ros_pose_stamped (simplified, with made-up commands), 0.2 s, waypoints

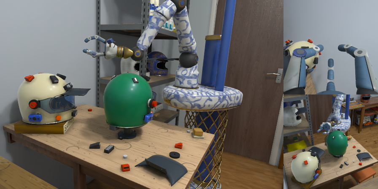R 647 -94 437, 91 -41 7, -39 -76 52, 46, tips 0 -31 146, 27 16 146, -27 16 146. Base. Camera 908 915 429, -49 -84 -21, -87 49 5
pose: {position: {x: 0.6472, y: -0.0940, z: 0.4367}, orientation: {x: 0.680, y: 0.041, z: 0.648, w: 0.341}}
gripper: {position: 0.0459}
thumb: {thumb_x: 0.0000, thumb_y: -0.0305, thumb_z: 0.1462}
index: {index_x: 0.0268, index_y: 0.0156, index_z: 0.1463}
middle: {middle_x: -0.0269, middle_y: 0.0159, middle_z: 0.1463}
base: {forward: 0.0000, left: 0.0000, turn_left: 0.000}

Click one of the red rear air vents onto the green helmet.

pose: {position: {x: 0.6411, y: -0.0687, z: 0.4360}, orientation: {x: 0.688, y: 0.047, z: 0.640, w: 0.340}}
gripper: {position: 0.0323}
thumb: {thumb_x: 0.0000, thumb_y: -0.0228, thumb_z: 0.1437}
index: {index_x: 0.0171, index_y: 0.0095, index_z: 0.1428}
middle: {middle_x: -0.0172, middle_y: 0.0098, middle_z: 0.1428}
base: {forward: 0.0001, left: 0.0000, turn_left: 0.000}
